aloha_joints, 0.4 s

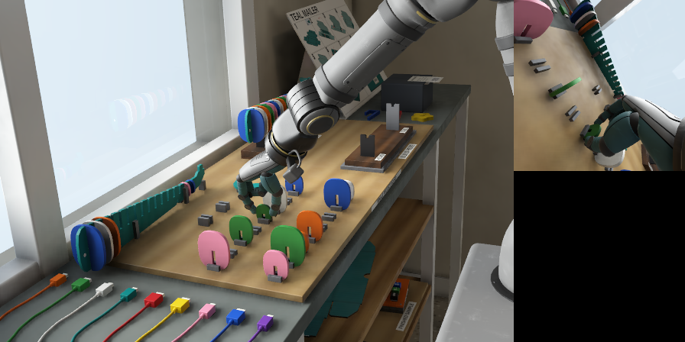R joints 0 11 -1 124 -55 13 44, 493 -46 36, 0 -26 -97, 100 -1 0, 11, tips 13 23 104, 14 56 105, 5 37 56. Torso joints 517. Base. Camera 52 847 457, 42 -84 -34, -90 -43 -6
[0.007, 0.184, -0.025, 2.158, -0.954, 0.231, 0.765, 0.13, 0.013, 0.023, 0.104, 0.014, 0.056, 0.105, 0.005, 0.037, 0.056, 0.517, 0.000, 0.000, 0.000]

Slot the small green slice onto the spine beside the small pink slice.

[0.084, 0.164, 0.053, 2.095, -0.757, 0.291, 0.557, 0.00, 0.014, 0.037, 0.100, 0.015, 0.044, 0.101, 0.005, 0.037, 0.054, 0.517, 0.000, 0.000, 0.000]
